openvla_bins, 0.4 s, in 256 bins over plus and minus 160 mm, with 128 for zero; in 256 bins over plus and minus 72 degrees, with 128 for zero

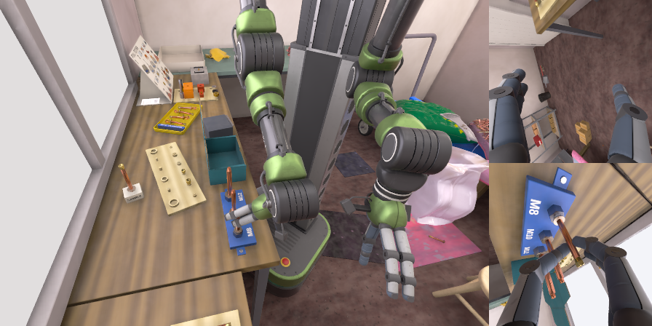R -16 140 609, -66 39 65, -63 19 -75, 11, tips 0 -8 146, 12 11 145, -12 28 147. L 255 206 434, -14 99 -7, 12 8 99, 126, tips 0 75 145, 12 -74 147, -12 -74 147. Base. Camera 601, 1 -76 -65

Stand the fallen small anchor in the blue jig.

128 131 130 128 128 128 0 128 128 128 128 128 128 128 128 128 128 128 128 128 128 128 255 128 128 128 128 128 128 128 128 128 128 128 128
